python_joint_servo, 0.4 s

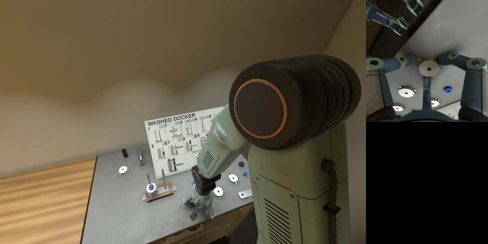R joints -7 16 144 -3 13 -7, 267 37 864, -1 0 -100, 96 28 -1, 51, tips 0 -35 136, 29 17 135, -28 16 135. Torso joints 273. Base. Camera 53 184 1534, 74 -24 -63, -30 -95 0
arm.servo_j([-0.121, 0.284, 2.505, -0.050, 0.226, -0.115])
arm.gripper.move(0.051)
arm.move_thumb(0.000, -0.035, 0.136)
arm.move_index(0.029, 0.017, 0.135)
arm.move_middle(-0.028, 0.016, 0.135)
torso.move(0.273)
base.move(0.000, 0.000, 0.000)

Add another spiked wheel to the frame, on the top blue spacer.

arm.servo_j([-0.122, 0.299, 2.504, -0.060, 0.206, -0.104])
arm.gripper.move(0.035)
arm.move_thumb(0.000, -0.026, 0.133)
arm.move_index(0.025, 0.014, 0.133)
arm.move_middle(-0.023, 0.014, 0.133)
